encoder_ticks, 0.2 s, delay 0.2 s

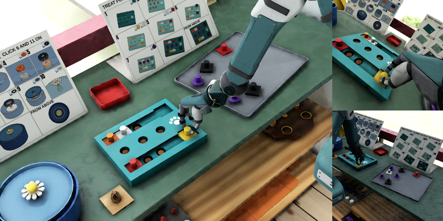R joints -28 38 121 -20 25, 516 273 874, -3 28 -96, 99 14 1, 7, tips 15 32 124, 15 63 125, 6 44 68. Torso joints 663. Camera -222 764 1785, 63 -36 -68, -57 -82 -9
1731,2485,3427,1822,2337,7,15,32,124,15,63,125,6,44,68,663

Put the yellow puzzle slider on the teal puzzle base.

1683,2513,3382,1824,2399,0,15,35,123,15,60,124,6,44,69,663
